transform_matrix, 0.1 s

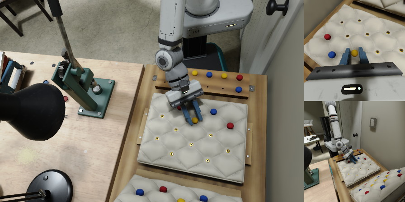R 622 -128 23, 70 24 -67, 32 -95 -1, 25. Camera 888 -179 738, -44 -11 -89, 9 98 -16
matrix: 0.639 0.318 0.701 0.622 0.209 -0.948 0.239 -0.128 0.740 -0.006 -0.672 0.023; gripper: 0.025

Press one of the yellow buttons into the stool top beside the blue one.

matrix: 0.639 0.318 0.701 0.621 0.210 -0.948 0.238 -0.128 0.740 -0.005 -0.672 0.035
